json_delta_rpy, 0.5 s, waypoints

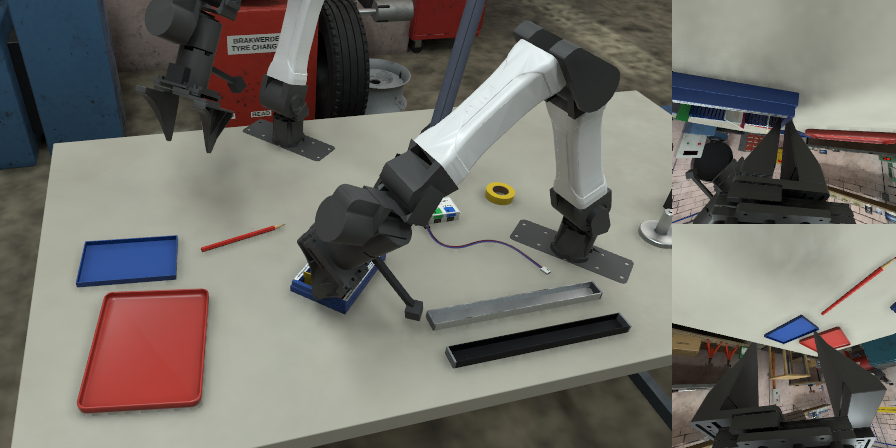R 329 -310 122, 53 8 -84, -19 98 -3, 75. L 413 17 19, 7 -68 -73, 100 7 3, 7. Camera 960 353 664, -68 -39 -62, -54 84 5

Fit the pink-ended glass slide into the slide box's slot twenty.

{"left": {"position": {"x": 1.2, "y": -1.3, "z": 0.2}, "grip": 0.00}}
